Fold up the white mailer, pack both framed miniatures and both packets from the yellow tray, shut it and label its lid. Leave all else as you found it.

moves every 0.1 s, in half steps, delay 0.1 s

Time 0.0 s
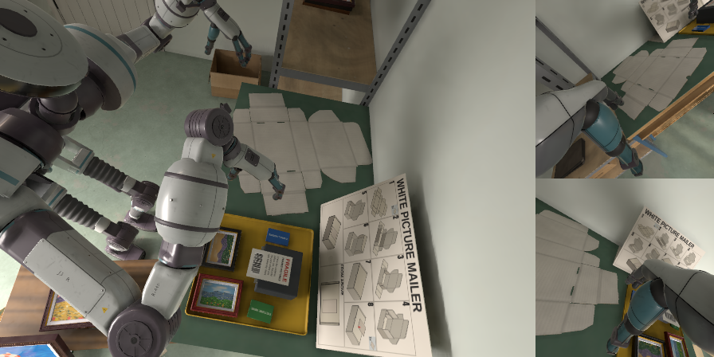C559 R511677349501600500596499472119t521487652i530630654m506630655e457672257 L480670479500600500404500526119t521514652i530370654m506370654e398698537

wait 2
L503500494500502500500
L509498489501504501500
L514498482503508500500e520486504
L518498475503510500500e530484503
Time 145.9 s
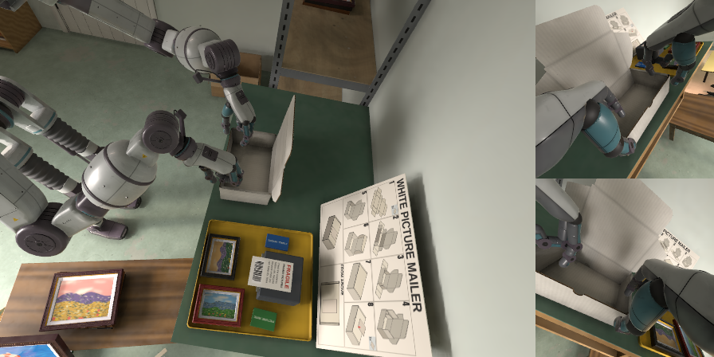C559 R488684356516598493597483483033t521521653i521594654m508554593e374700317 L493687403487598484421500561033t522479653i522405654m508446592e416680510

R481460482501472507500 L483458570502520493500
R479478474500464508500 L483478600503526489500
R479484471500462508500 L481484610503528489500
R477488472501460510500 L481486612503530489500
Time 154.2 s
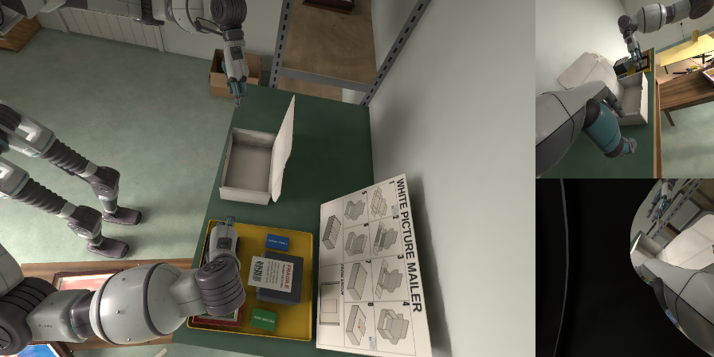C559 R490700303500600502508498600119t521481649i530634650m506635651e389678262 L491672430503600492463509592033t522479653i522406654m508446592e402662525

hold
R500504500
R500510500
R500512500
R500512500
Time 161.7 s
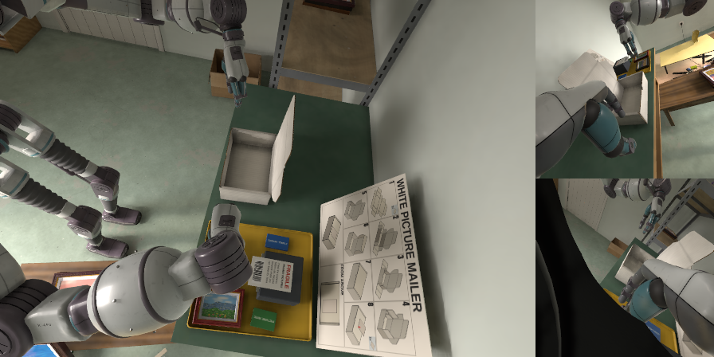C559 R492682310500600501508499600003t522544654i530570655m506565655e395670260 L491672431503600492463509592033t522479653i522406654m508446592e402662525

Rt499488503i501516504m500510503
Rt499467503i501535504m499525505
Rt501458501i500553498m500549502
Rt501461497i499539496m500548498
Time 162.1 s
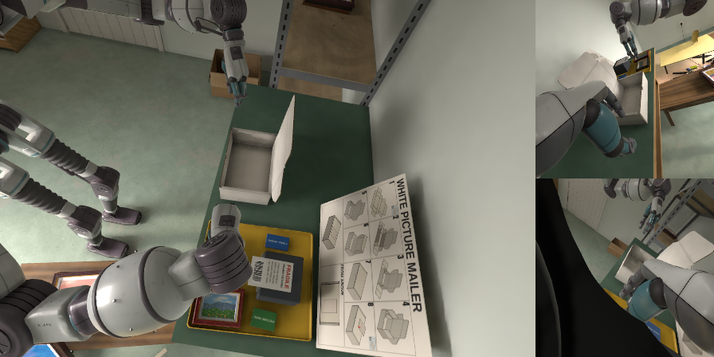C559 R492682310500600501508499600043t521525657i530594659m505582659e395670260 L491672431503600492463509592033t522479653i522406654m508446592e402662525

Rt501472496i499523496m501532497
Rt500482496i500511497m501514498
Rm500510497
Rm500508498
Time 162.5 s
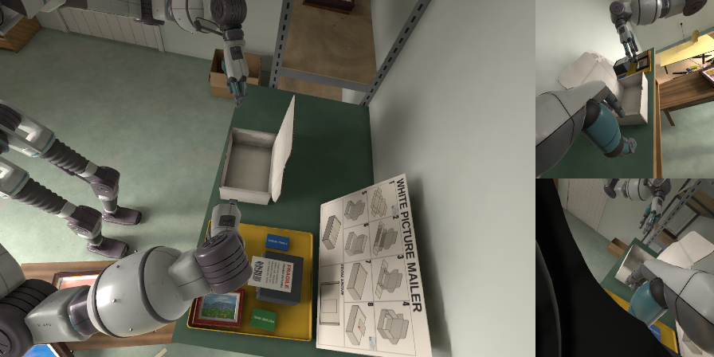C559 R492682310500600501508499600116t522489653i530628654m506623656e395670260 L491672431503600492463509592033t522479653i522406654m508446592e402662525

R500502497t500504501i500498501m500502499
R492516480506500500500i500495501m500496500
R485534460513498499500i500496501
R480544445516498499500t499503501i500499500m500501500
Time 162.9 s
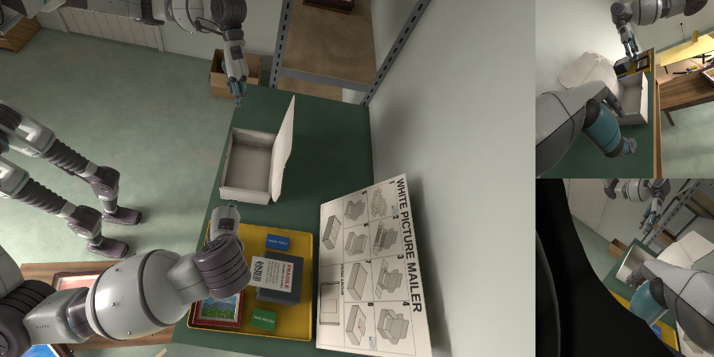C559 R491684308500600504508496600114t522491653i530625655m506626655e394670259 L491672431503600492463509592033t522479653i522406654m508446592e402662525

R480542448514498498500t500506501i500498501m500501500
R487526468509500498500t499500500i500499500m500499500
R495512488t500502501i500497501m500498500
Rt500507501i500493501m500496500
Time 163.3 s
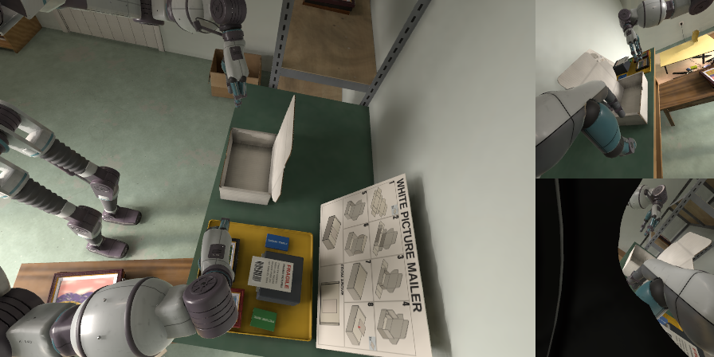C559 R487690300501599512507488599110t521494654i530623656m506626655e386674256 L491672430503600492463509592033t522479653i522406654m508446592e402662525

Rt500517502i500492501m500495500
R500502500t500524502i500488501m500492500
R499516499i500494500
R499532499t500507500i500500499
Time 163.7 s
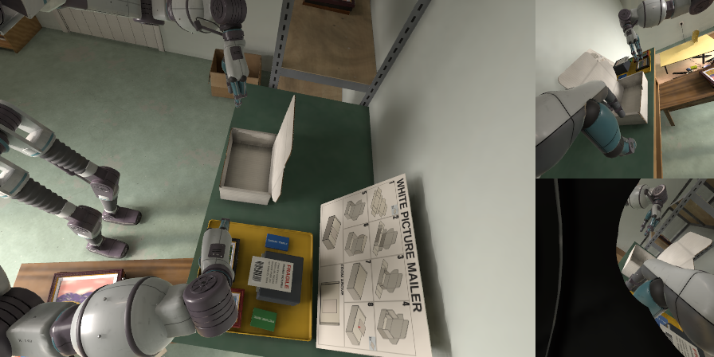C559 R487691300501599512507488599077t521514657i529605659m506619655e386674256 L491672431503600492463509592033t522479653i522406654m508446592e402662525

R499540501t500476497i501520496m500506500
R500538503t500474497i501520496
R500528506i501520496
R501518510i500512496
